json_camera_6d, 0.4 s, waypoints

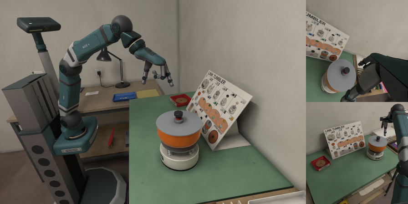R 16 -75 646, 8 89 44, 90 12 -41, 72, tips 15 -12 123, 15 106 124, 6 43 74. Camera 575, -8 -89 -44
{"arm": {"position": [0.016, -0.075, 0.646], "rotation": [0.418, -0.432, 0.799, 0.904, 0.117, -0.410], "gripper": 0.072, "thumb": [0.015, -0.012, 0.123], "index": [0.015, 0.106, 0.124], "middle": [0.006, 0.043, 0.074]}}

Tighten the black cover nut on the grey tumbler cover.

{"done": true}
